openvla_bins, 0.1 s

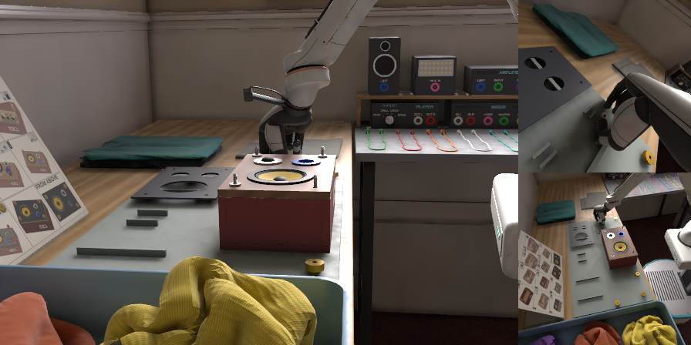R 26 13 1432, -8 97 24, -21 -25 94, 14, tips 24 42 155, 24 92 157, 9 62 105, -14 57 93, -30 56 84. Base. Camera 347, -2 -97 -23

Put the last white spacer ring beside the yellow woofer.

128 128 128 128 128 128 26 128 128 128 128 128 128 128 128 128 128 128 128 128 128 128 128 128 128
